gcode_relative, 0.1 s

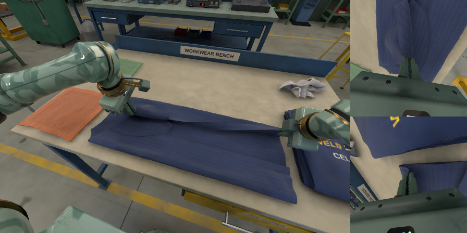R 563 -232 874, 51 3 -86, -86 -3 -51, 4. L 452 280 918, 24 2 -97, -97 -3 -24, 4. Base. Head 19 49. Camera 184 25 1269, 62 21 -75, 32 -95 0

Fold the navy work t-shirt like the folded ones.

T1 G91 G1 X-2.3 Y-0.3 Z-2.2 A0.0 B-0.7 C0.1 S0.0
T2 G91 G1 X-6.6 Y-0.8 Z-7.3 A0.0 B0.0 C0.0 S5.8
